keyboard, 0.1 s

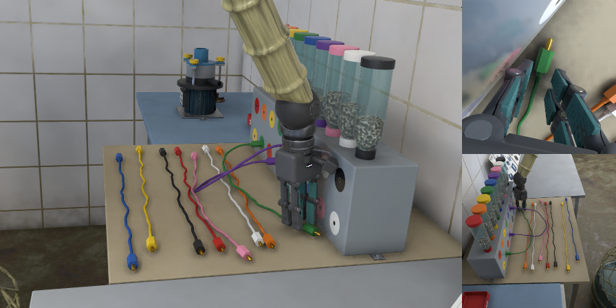R 166 475 1033, 11 99 2, -78 10 -62, 28. Base. Camera 503, 2 32 95, 100 -5 0

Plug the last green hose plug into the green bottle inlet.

> a3 f1 s2 k2 j2
